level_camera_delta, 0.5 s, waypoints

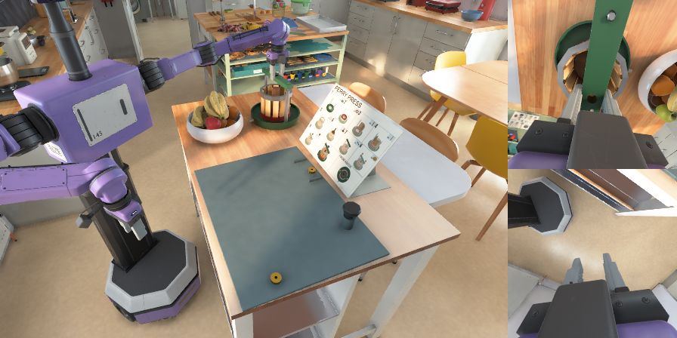R -340 641 512, 4 100 7, 85 0 -53, 38. L 105 542 1362, -1 100 0, -90 -1 -43, 36. Base. Camera 1674, -1 64 77, 100 1 0

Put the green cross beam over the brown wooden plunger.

R499500499 L500511500500500500464 B500500500
